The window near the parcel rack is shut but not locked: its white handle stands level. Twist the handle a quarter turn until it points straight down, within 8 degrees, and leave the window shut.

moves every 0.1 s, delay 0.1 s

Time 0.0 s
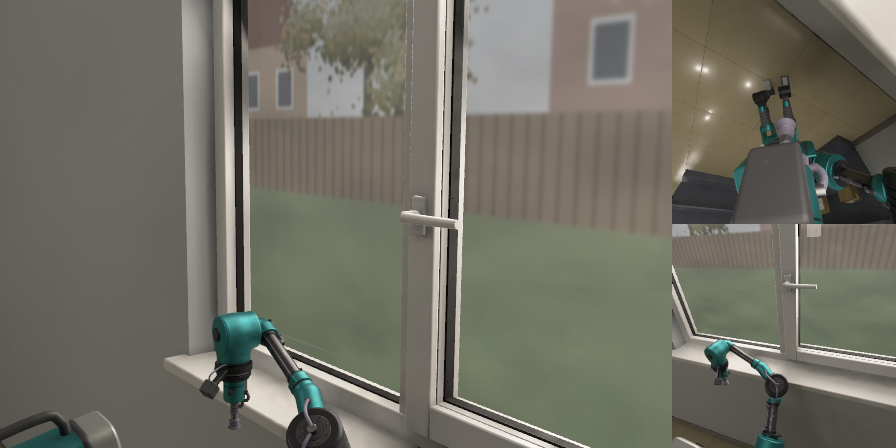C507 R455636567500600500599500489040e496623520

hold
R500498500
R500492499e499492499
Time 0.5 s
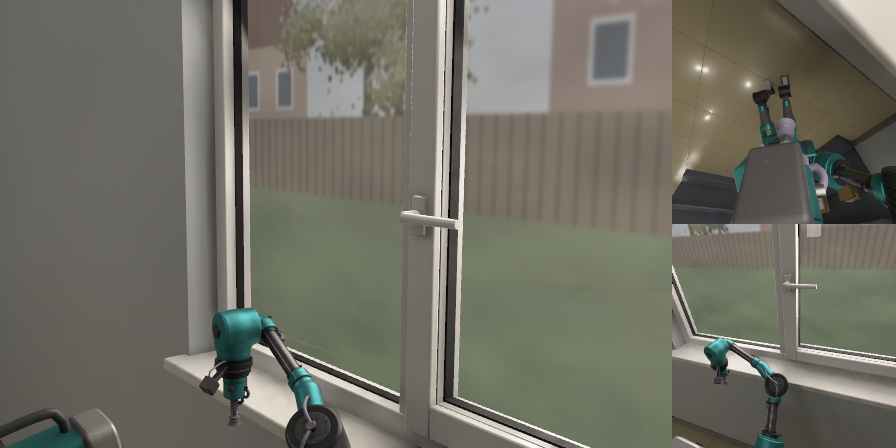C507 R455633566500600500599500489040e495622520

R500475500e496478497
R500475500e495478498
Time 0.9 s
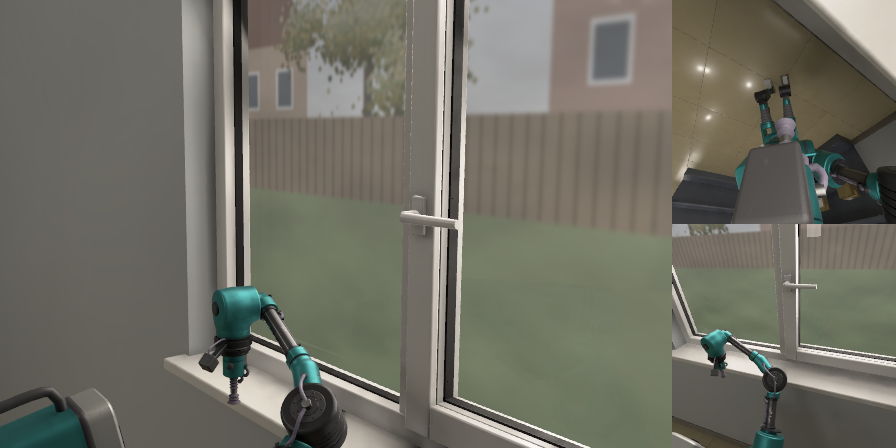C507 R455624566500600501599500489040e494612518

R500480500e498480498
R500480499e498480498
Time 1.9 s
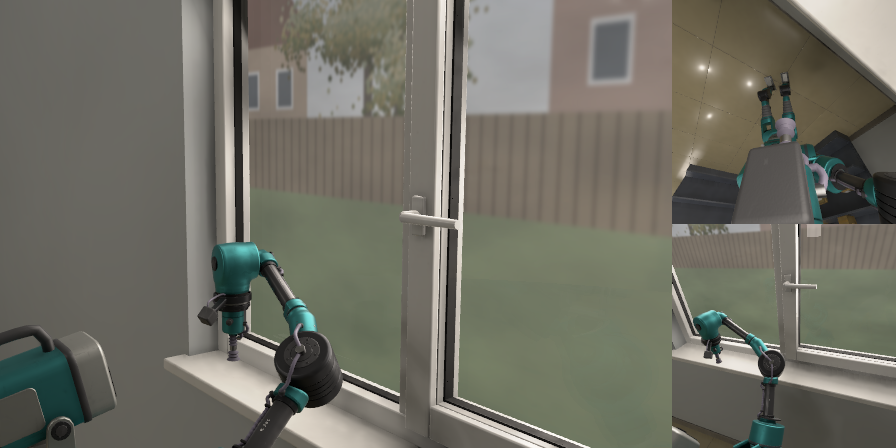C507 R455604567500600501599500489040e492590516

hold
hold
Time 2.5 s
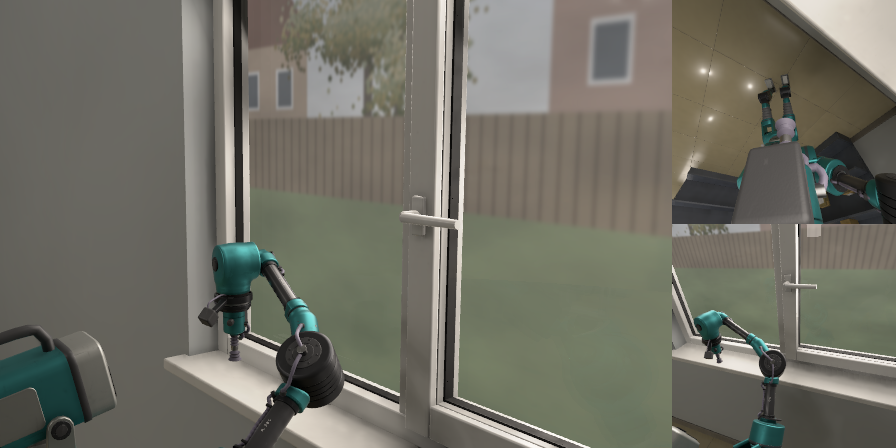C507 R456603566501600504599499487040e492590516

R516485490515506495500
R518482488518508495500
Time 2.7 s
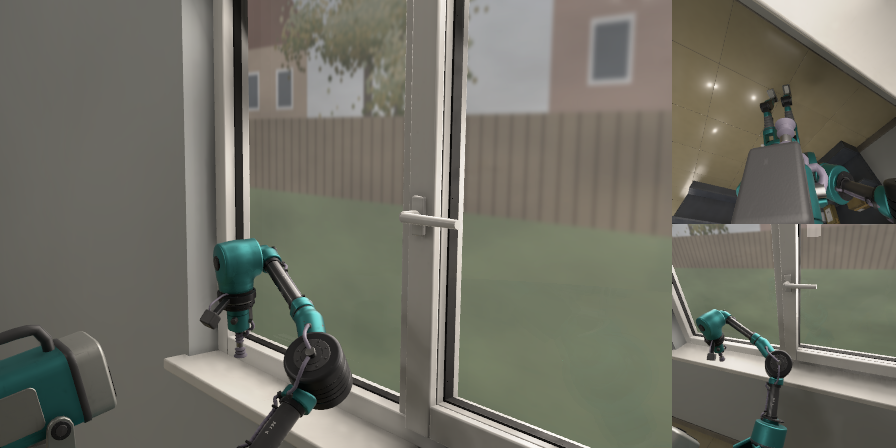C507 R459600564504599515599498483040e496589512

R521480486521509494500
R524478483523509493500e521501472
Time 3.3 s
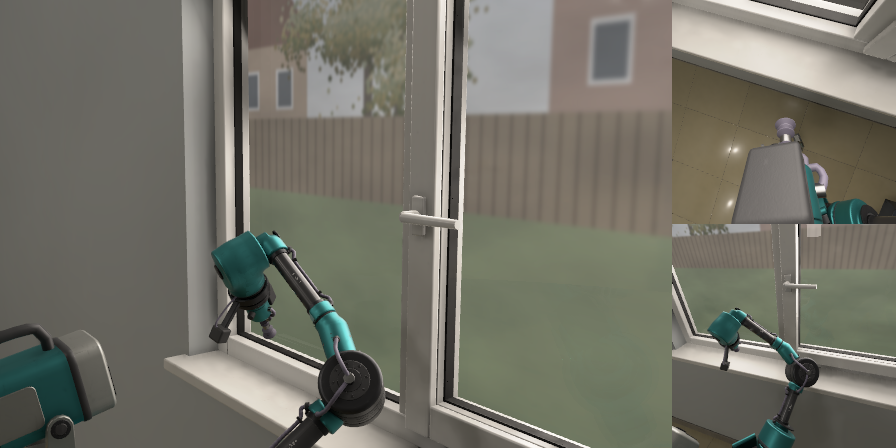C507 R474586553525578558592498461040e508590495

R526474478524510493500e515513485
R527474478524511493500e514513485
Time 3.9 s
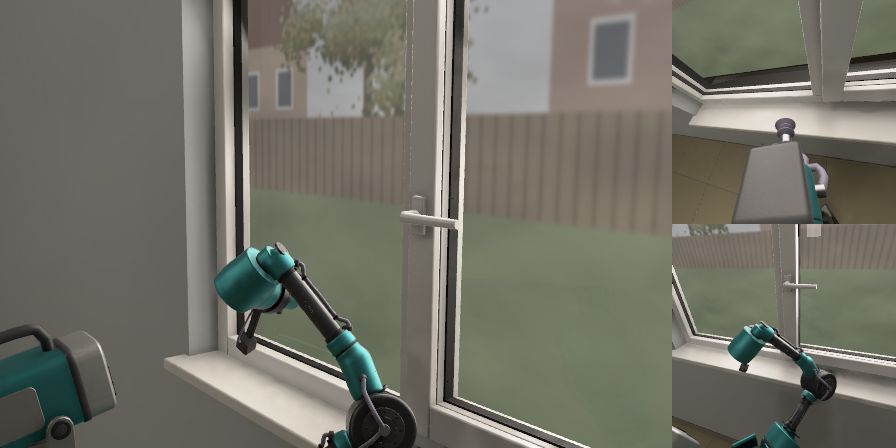C507 R493568537551532580581512443040e518600484

R532469476523510493500e510518493
R533469476522509494500e509518495
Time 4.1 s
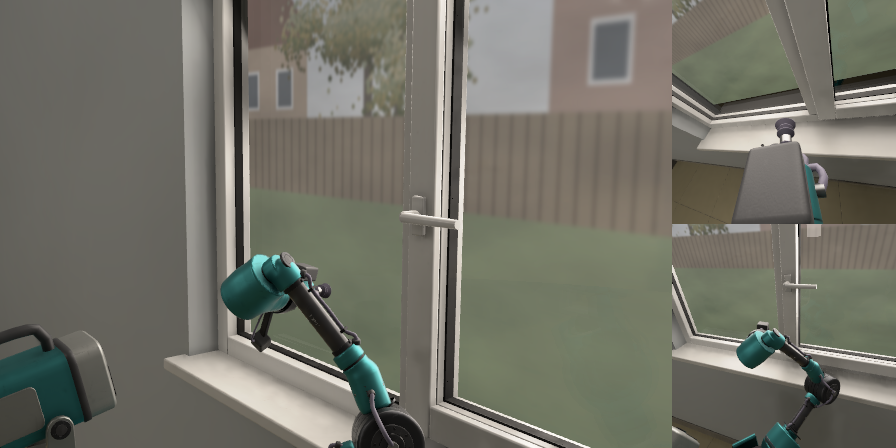C507 R498563533557519580579516441040e520603482

R534469477520509494500e507517496
R535469480519509494500e506515494
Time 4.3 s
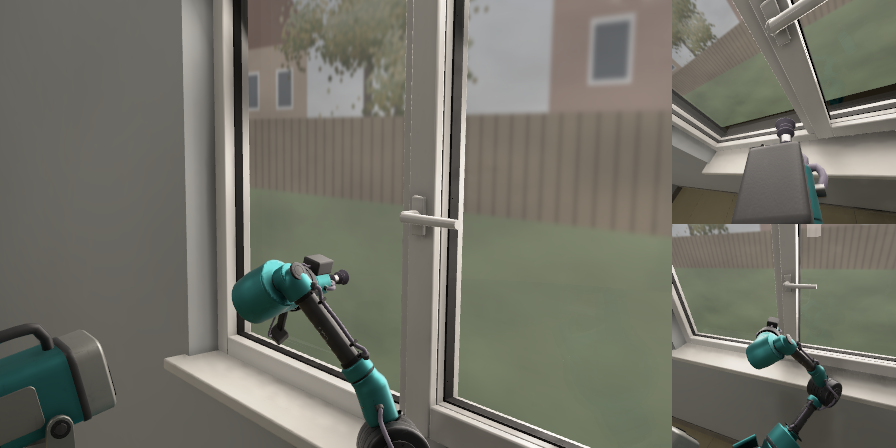C507 R507555527564499577575524438040e522607480

R535470482518508495500e505513495
R534471486515506496500
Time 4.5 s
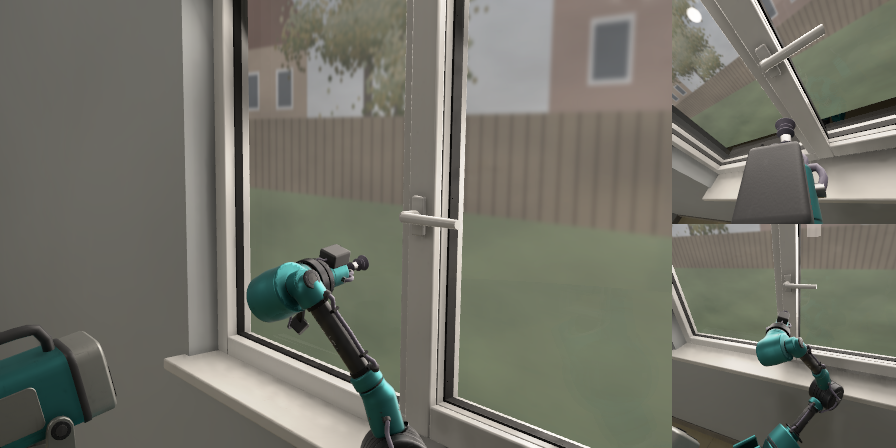C507 R515548522568486572572530437040e523611479

R533474492512505496500
R530477497510504497500
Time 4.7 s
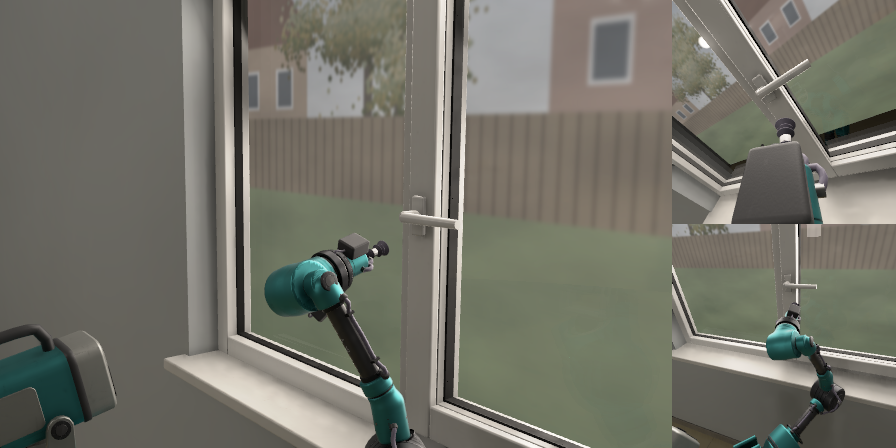C507 R522542519571477567570534438040e524613478

R527481501508503497500
R523484505506503498500
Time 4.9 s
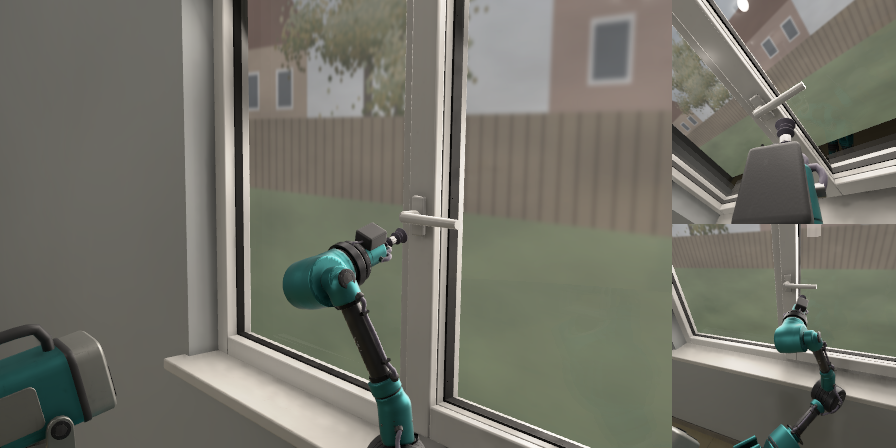C507 R529537519572471563569537438040e524613478

R520488507505502499500
R515491509503501499500
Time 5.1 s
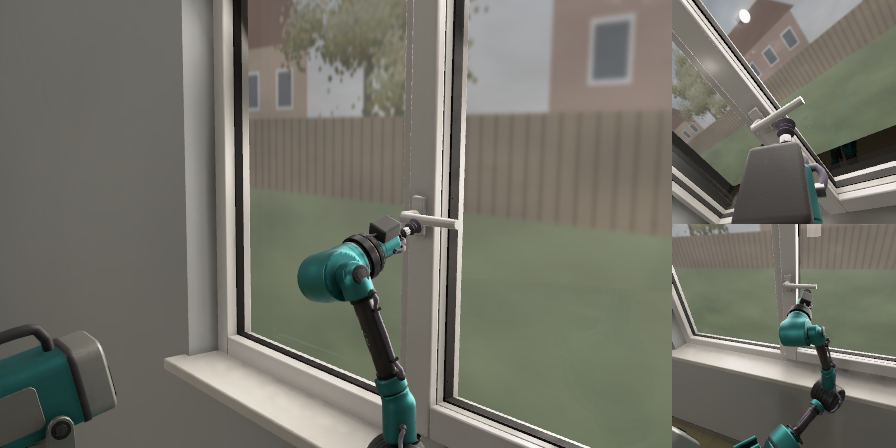C507 R534534520573467560568539438040e524614478

R512494508
R506497505
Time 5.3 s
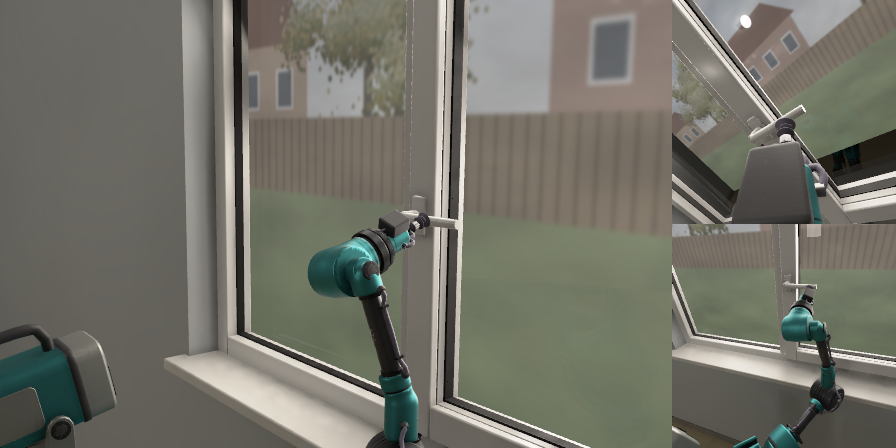C507 R536532521573466559568540438040e524613479

hold
R500500500
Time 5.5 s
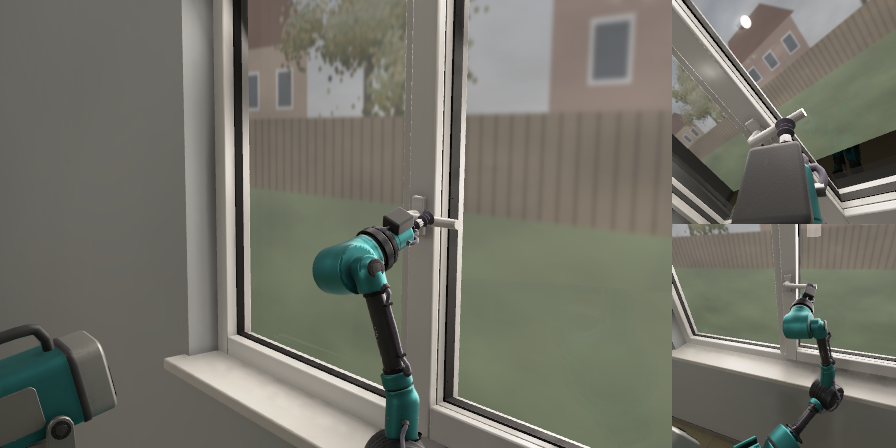C507 R538531523573466559568540438040e524613480

hold
R501500501
R505498505
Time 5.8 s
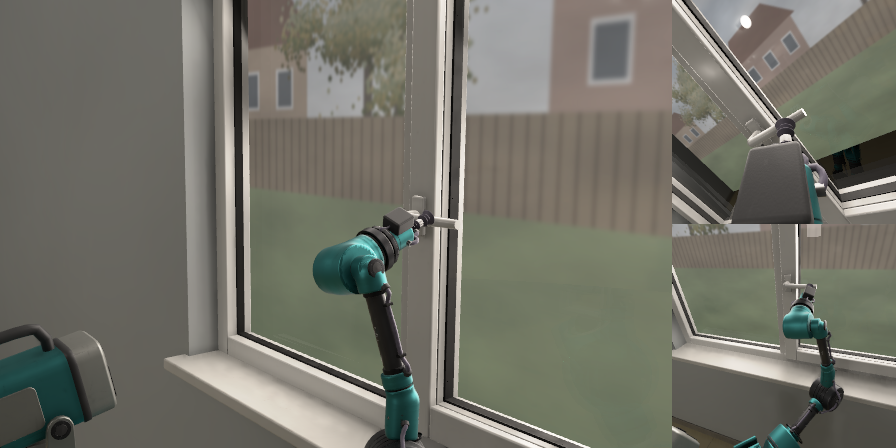C507 R538531523573466559568540438040e524613480

R510495509
R513494513
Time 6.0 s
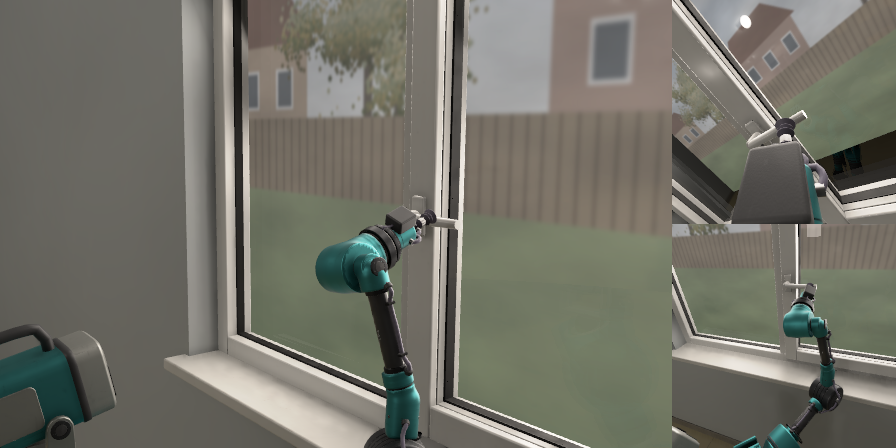C507 R539531524573466559568540438040e524613480

R514493514
R516493514501500500500
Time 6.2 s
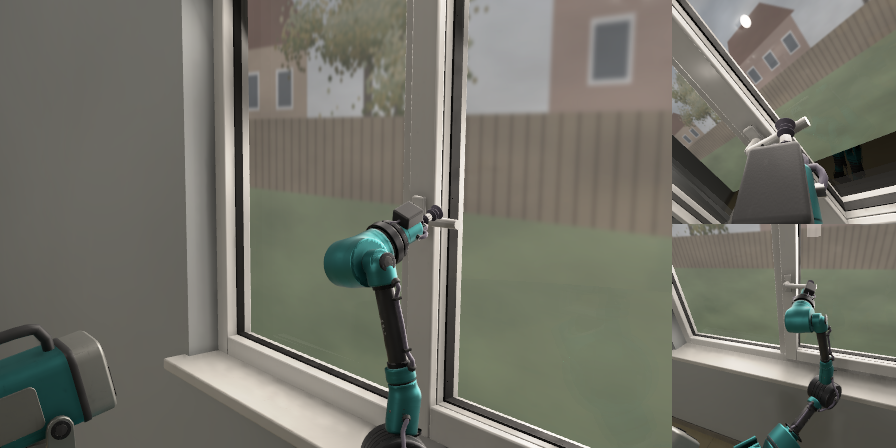C507 R543529527573466559568539438040e523612481

R516494514
R515498513
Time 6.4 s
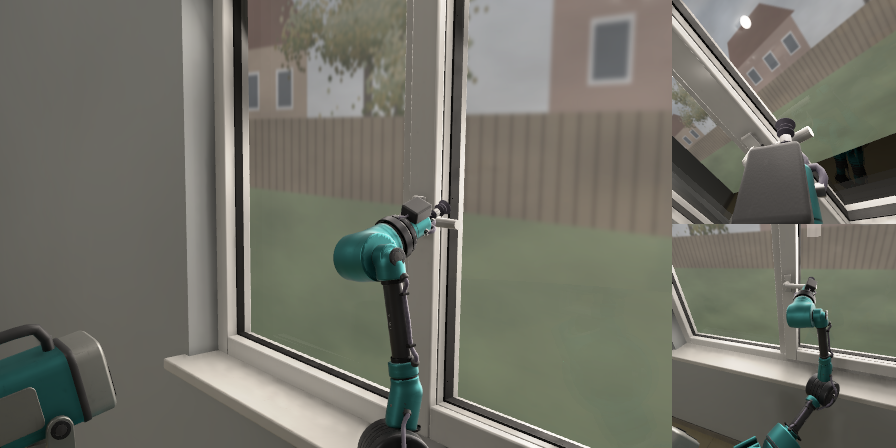C507 R546528530573466559568540439040e523611483

R513502511
R511506508
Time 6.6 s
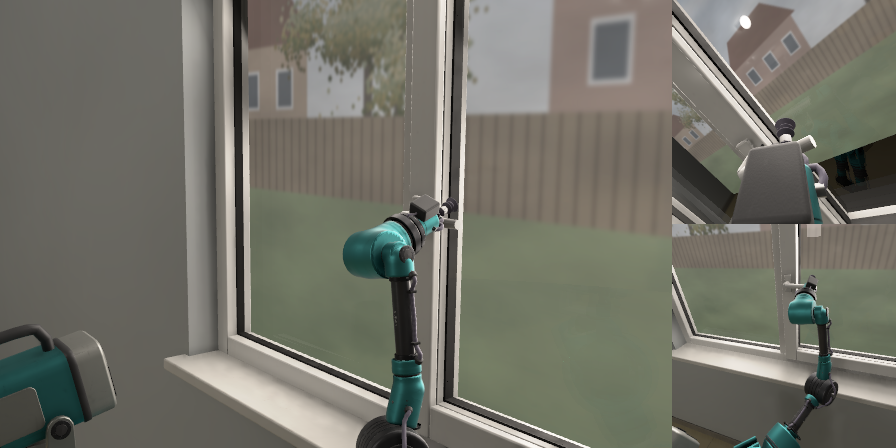C507 R549528533573466559568540439040e522610484

R509509506
R509511506
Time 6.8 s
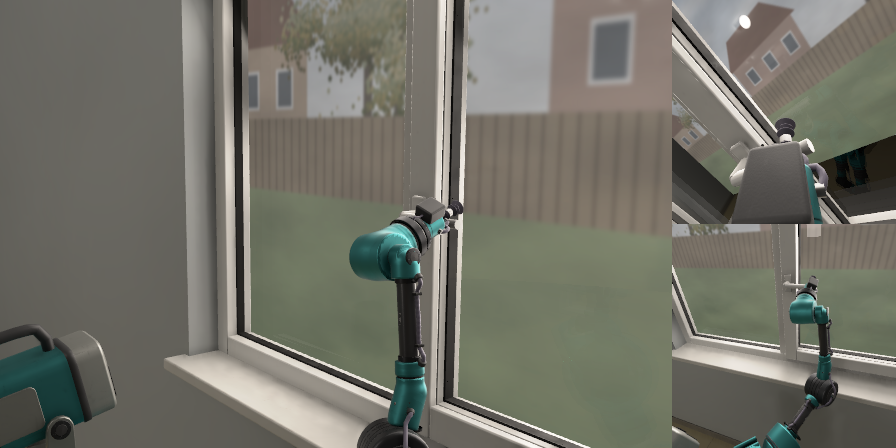C507 R551529534573465559568540439040e522611484

R511516509
R512523510498500501500
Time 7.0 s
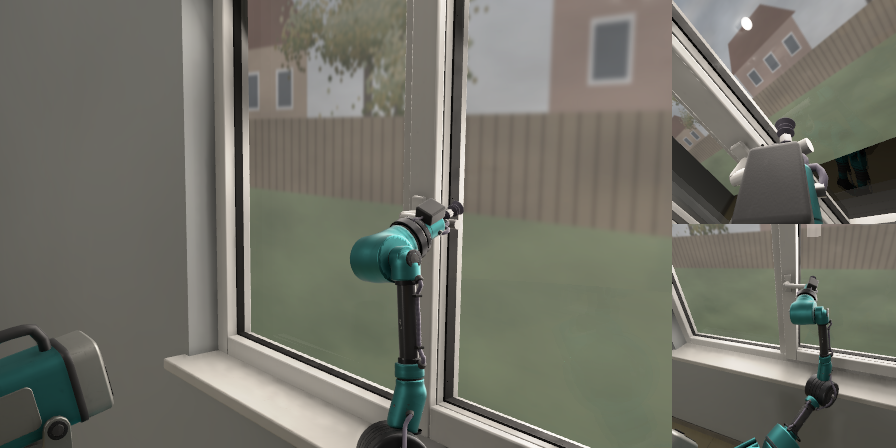C507 R551529534573464559569540439040e523612484

R509530511497500502500
R505533512
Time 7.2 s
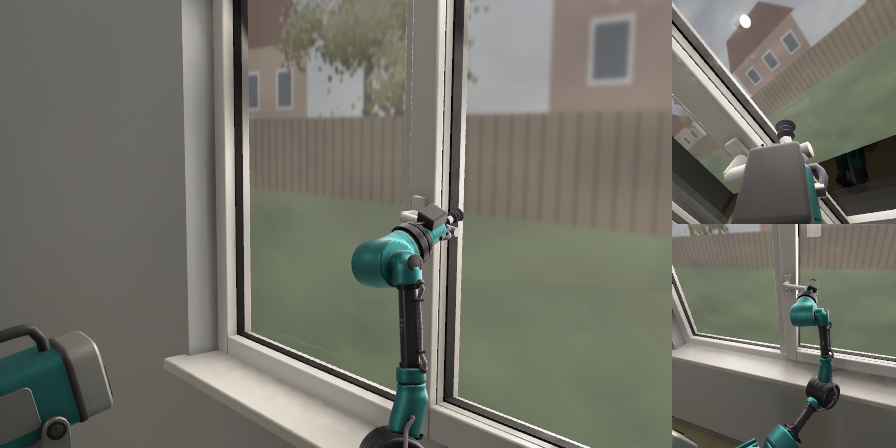C507 R552531535573465559569540439040e523613483

R502535515498500501500
R498535518498500502500
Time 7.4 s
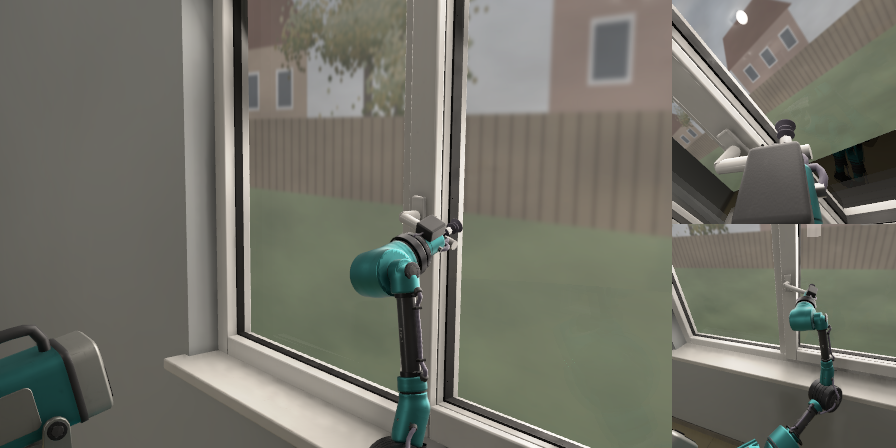C507 R551537535573468560568541439040e524616481

R495534520498500502500
R491533523498500501500
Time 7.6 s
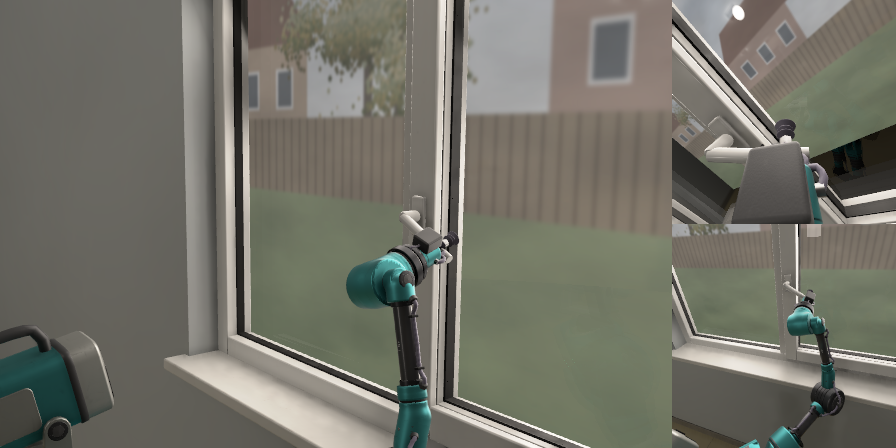C507 R550543537574470560567542438040e525619479

R489531525497501501500
R486529528
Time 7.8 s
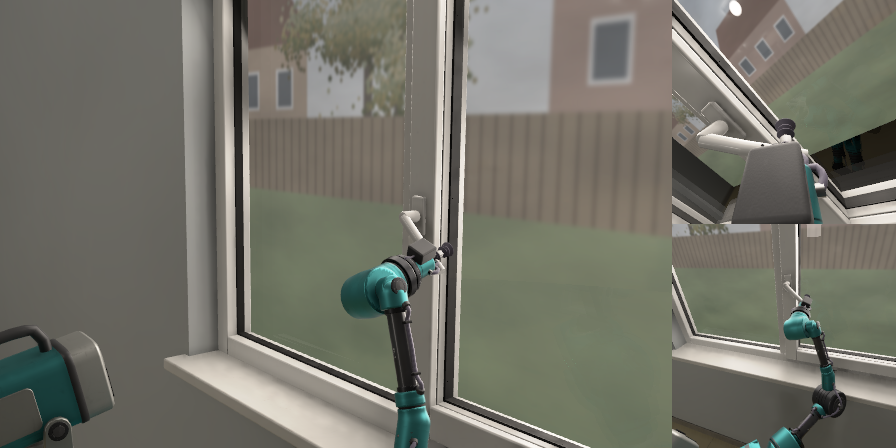C507 R548548539574472561566542438040e526621478

R483526529498500501500
R482523529498500501500
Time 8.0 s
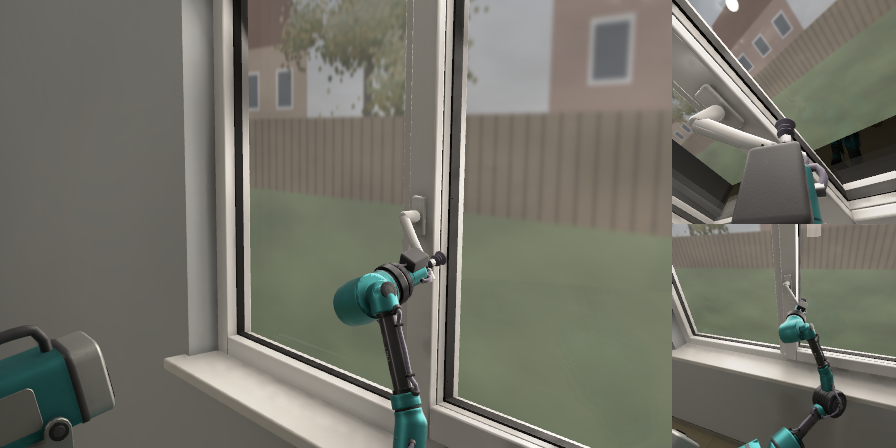C507 R545552542575474561565542437040e526622478

R482520529497500500500
R482516528497501500500
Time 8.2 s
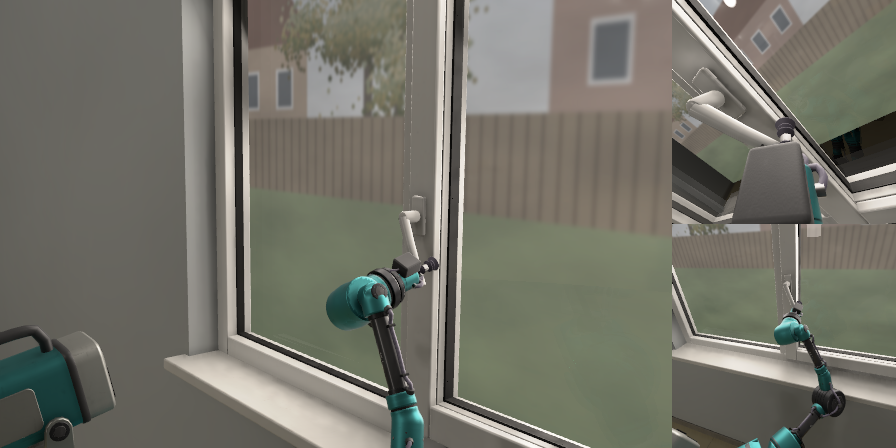C507 R543554545575476561565543437040e526622479

R483514527498501500500
R483511525
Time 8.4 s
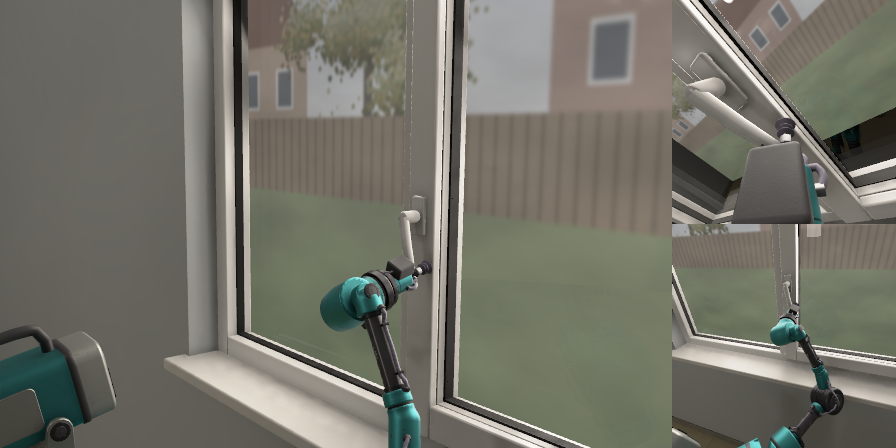C507 R541556548576477561564543436040e526622481

R483509523498500499500
R484507522
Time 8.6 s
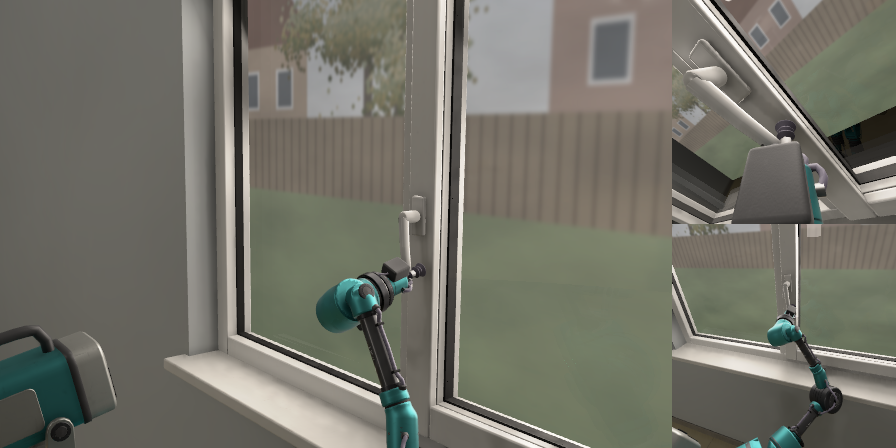C507 R539557550576478562564542436040e525621482

R485506522498501500500
hold
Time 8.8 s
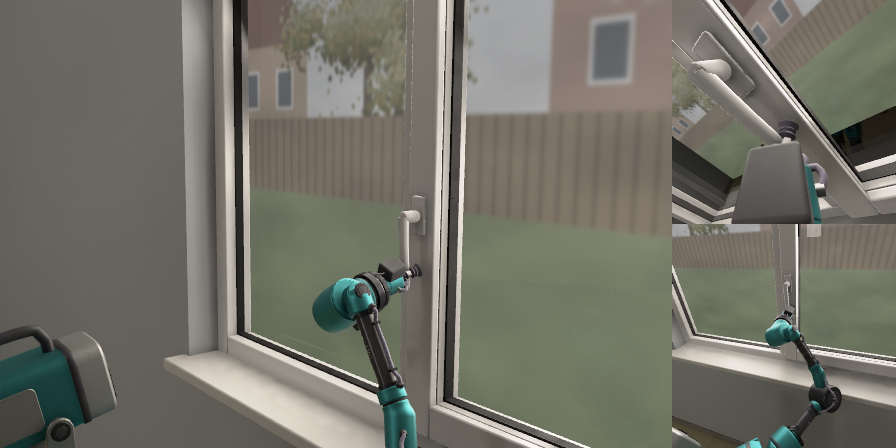C507 R537557551575478562564542436040e525621483

R489505517
hold
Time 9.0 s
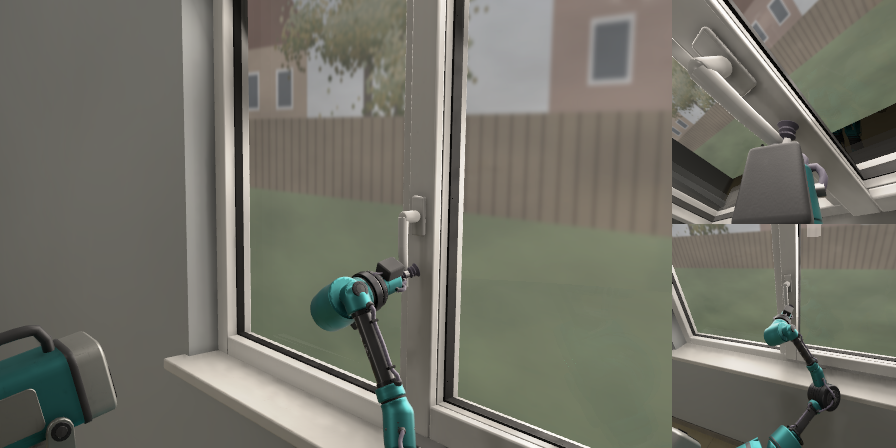C507 R537558552576479562564543436040e525621485

hold
R496504510
R503504503
